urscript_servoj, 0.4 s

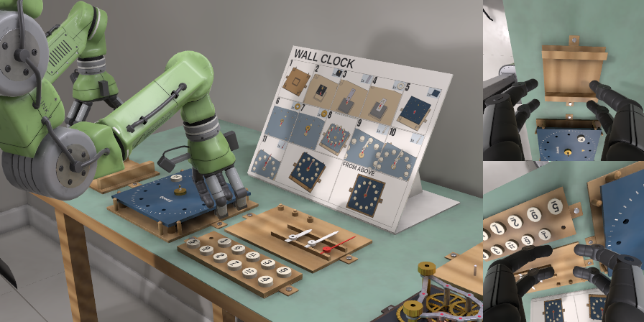R joints -15 -21 29 96 135 117 83, 422 -131 55, 18 -5 -98, 30 95 1, 29, tips 19 -22 130, 18 22 131, -18 21 130, -18 -22 130. L joints 17 4 4 107 115 153 -82, 426 305 94, 0 0 -100, 100 0 0, 80, tips 18 48 147, 18 -48 147, -18 -48 146, -18 48 146. Torso joints 820. Base. Camera -297 -1075 588, 59 73 -35, 76 -64 -6
servoj([-0.2635, -0.3618, 0.5096, 1.6732, 2.3638, 2.0333, 1.4441]) # right
rq_move(197) # right
set_thumb([0.019, -0.022, 0.130]) # right
set_index([0.018, 0.022, 0.131]) # right
set_middle([-0.018, 0.021, 0.130]) # right
set_ring([-0.018, -0.022, 0.130]) # right
servoj([0.3011, 0.0644, 0.0673, 1.8718, 2.0135, 2.6742, -1.4244]) # left
rq_move(94) # left
set_thumb([0.018, 0.048, 0.147]) # left
set_index([0.018, -0.048, 0.147]) # left
set_middle([-0.018, -0.048, 0.146]) # left
set_ring([-0.018, 0.048, 0.146]) # left
set_torso([0.820])
set_base([0.000, 0.000, 0.0000])

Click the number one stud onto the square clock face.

servoj([-0.1844, -0.3644, 0.4327, 1.6628, 2.3855, 1.9364, 1.6475]) # right
rq_move(196) # right
set_index([0.018, 0.023, 0.131]) # right
set_ring([-0.018, -0.021, 0.130]) # right
servoj([0.3004, 0.0658, 0.0661, 1.8704, 2.0146, 2.6720, -1.4222]) # left
rq_move(93) # left
